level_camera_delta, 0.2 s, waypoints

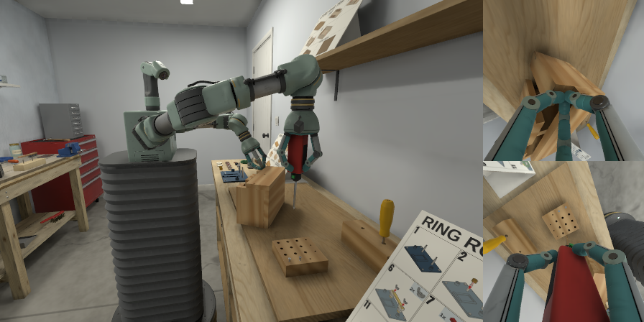R 157 159 621, 0 100 0, -67 0 74, 32, tips 0 -17 144, 27 8 143, -24 13 145. L 93 277 1065, 47 85 -24, 77 -27 58, 0, tips 0 9 146, 5 -2 144, -8 -3 146. Base. Camera 462, 0 22 97, 100 1 0

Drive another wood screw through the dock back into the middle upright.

R501553452500500500486t500534473i459482469m546474457 L500502500500500500500t500498499i498500500m503502498 B500500500
